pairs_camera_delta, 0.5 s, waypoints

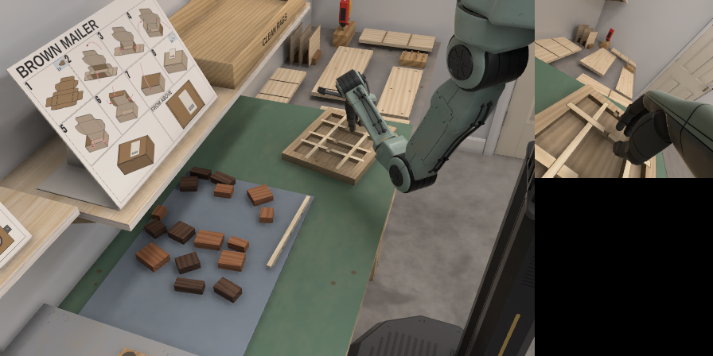R 298 -184 1766, 4 74 67, 51 -60 62, 20, tips 19 37 149, 31 75 150, 8 76 150, -13 48 78. Base. Camera 1050, -3 -77 -64

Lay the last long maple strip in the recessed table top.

position x=-49 y=+52 z=-78 rotation rx=-1.3 ry=-15.8 rz=-12.9 grip=-1 thumb thumb_x=+0 thumb_y=+0 thumb_z=+0 index index_x=+0 index_y=+0 index_z=+0 middle middle_x=+0 middle_y=+1 middle_z=+0 ring ring_x=+0 ring_y=+0 ring_z=+1 | base forward=+0 left=+0 turn_left=+0.0
